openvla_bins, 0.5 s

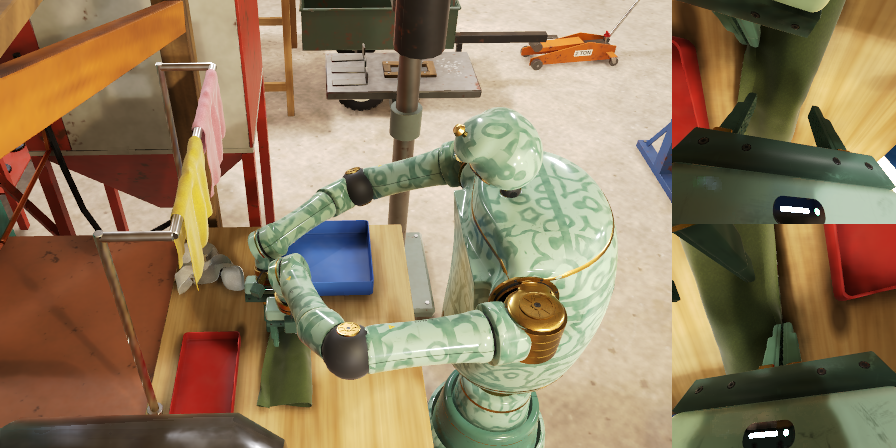R -150 239 1562, 1 94 35, -100 1 0, 2. L -91 258 1485, 1 74 67, 100 -2 0, 73. Base. Camera 1235, 0 -75 -66

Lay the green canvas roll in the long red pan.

128 128 128 128 128 128 0 131 140 141 128 128 128 168 128 128 128
